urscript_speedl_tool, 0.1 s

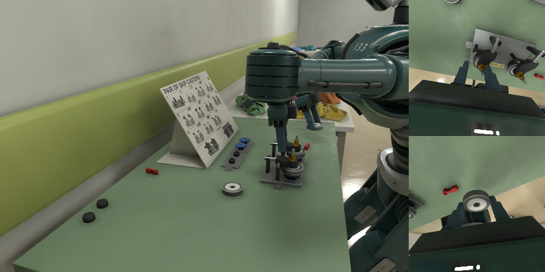R 410 363 1106, 32 92 -23, 60 0 80, 57. L 209 318 796, 13 99 -5, 34 0 94, 35. Base. Camera 1290, -1 34 94, 100 4 0

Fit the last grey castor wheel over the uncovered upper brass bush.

speedl(in_tool([-0.048, -0.221, -0.079, 0.09, -0.04, 0.19]), a=5) # right
rq_move(147) # right
speedl(in_tool([0.169, -0.119, 0.070, -0.02, 0.00, 0.00]), a=5) # left
rq_move(91) # left
set_base([0.000, 0.000, 0.00])
